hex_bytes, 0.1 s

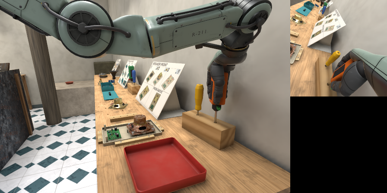R 234 145 505, 0 100 2, 20 -2 98, 36, tips 21 27 148, 27 81 150, 4 82 150, -16 75 146. Base. Camera 310, -1 26 97, 100 4 0

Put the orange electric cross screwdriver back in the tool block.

802801847800800800D19800800800800800800800800800800800800800800800
